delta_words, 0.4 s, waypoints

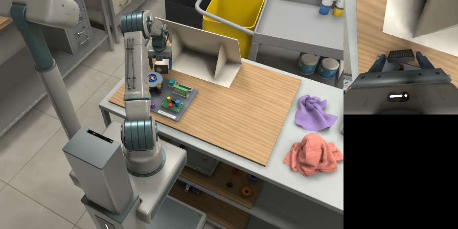R -92 1128 1262, 0 100 0, 100 0 -8, 86. Base. Camera 1180, -3 77 64, 100 3 0

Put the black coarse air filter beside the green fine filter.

R down 1 tipaway 1 close 27 B500500500
